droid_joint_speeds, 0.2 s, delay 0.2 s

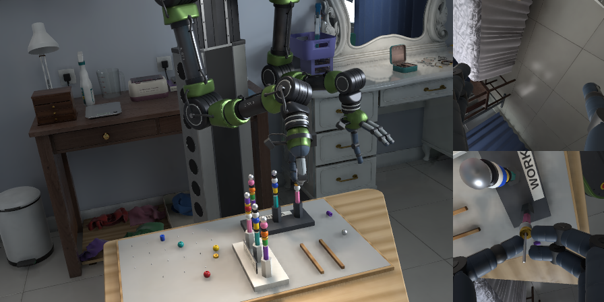R joints -12 4 108 -29 -84 -136, 524 -181 122, 0 0 -100, -81 59 0, 4, tips 0 -12 130, 12 11 130, -12 7 129. L joints 0 -18 119 -2 -100 -3, 438 224 68, 66 0 -76, -75 6 -65, 126, tips 0 75 145, 12 -74 147, -12 -74 147. Torso joints 641. Base. Camera 1346 -957 670, -77 52 -37, 59 81 -9

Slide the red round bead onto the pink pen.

[0.00, 0.00, 0.00, 0.00, 0.00, 0.00, 0.82, 0.000, 0.000, 0.000, 0.000, 0.000, 0.000, 0.000, 0.008, 0.000, 0.00, 0.00, 0.00, 0.00, 0.00, 0.00, 0.00, 0.000, 0.000, 0.000, 0.000, 0.000, 0.000, 0.000, 0.000, 0.000, 0.000, 0.000, 0.000, 0.00]
